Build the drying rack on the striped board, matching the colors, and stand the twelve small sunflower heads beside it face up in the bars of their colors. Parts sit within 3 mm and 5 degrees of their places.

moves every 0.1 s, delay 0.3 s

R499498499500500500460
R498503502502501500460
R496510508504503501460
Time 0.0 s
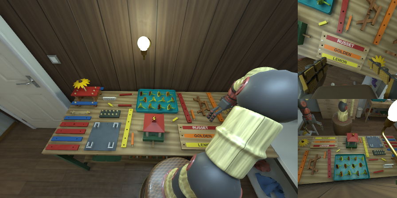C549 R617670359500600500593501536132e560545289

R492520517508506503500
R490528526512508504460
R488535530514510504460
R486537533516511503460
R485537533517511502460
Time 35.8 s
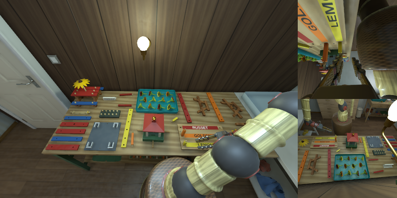C549 R585700323414550499500498400032e606570300

hold
hold
R498499498
R497499498
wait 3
B501504500
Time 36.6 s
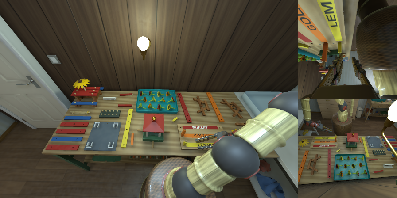C549 R585700322414550499500498400032e606570300

B502514500
B503528500
B505541500
B507551500
B508558500
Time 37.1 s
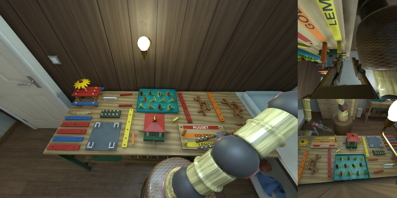C549 R583700322413550499500497400032e605570300

B508561500
B508560500
B508555501
B506547501
B505536500
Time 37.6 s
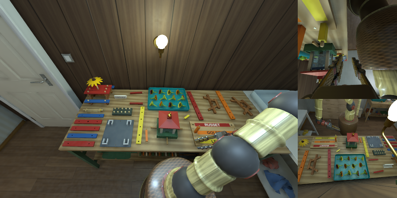C549 R585700322414550499500498400032e606570300

B503522500
B501509500
hold
hold
hold
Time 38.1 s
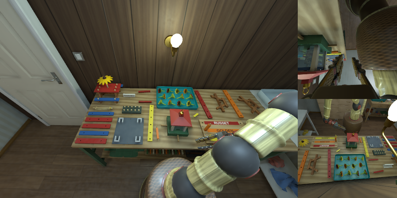C548 R586700323414551499500498400032e608570300

hold
hold
hold
hold
R498499499500500500512
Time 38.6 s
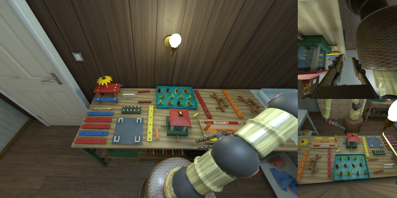C549 R585700322414550499500498400032e606570300

R489498497500500498500
R478498495500500495500
R464497493500500492500
R453497491500500490500
R447496491500500488500
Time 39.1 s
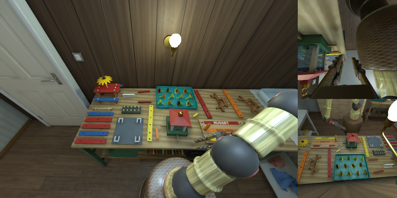C549 R578700321416554499500497400033e602567300

R446496490500500488500
R446496491500500488500
R446497492500500488500
R446497498500500488500
R448497506500501487500
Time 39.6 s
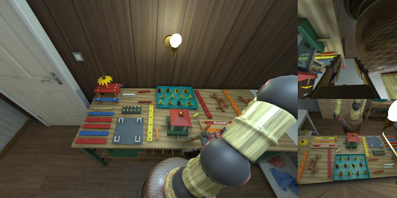C549 R553699317428570498499497400044e578551296

R458497521500501487500e448485489
R468496535501500488500e459492495
R474496546501500489500e469496505
R477496551501501490500e476497513
R478497552501501490500e479500518
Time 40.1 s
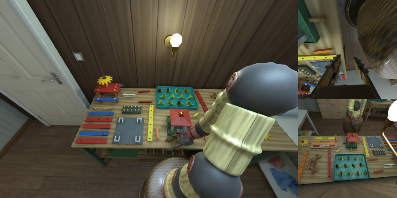C548 R530698325448585498499497400044e551541291

R478497552501500489500e479503519
R477497552501500489500e479505522
R477497552501501489500
R478497552501501489500
R478497552501500489500
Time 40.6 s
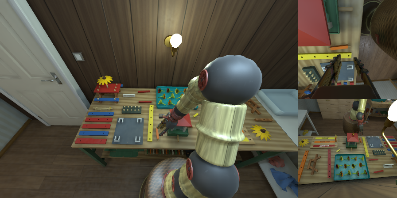C549 R517698351468595497499497400044e538542300

R478497551501500489500
R478497550501500488500
R478497550502500488500
R478497550502500489500
R478497550501500489500
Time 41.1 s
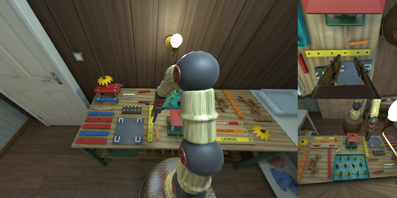C549 R505698379490599497498497400044e526548314

R479497550501500488500
R479498550501500488500
R478499550501500488500
R478499550501499488500
R479501549501499488500
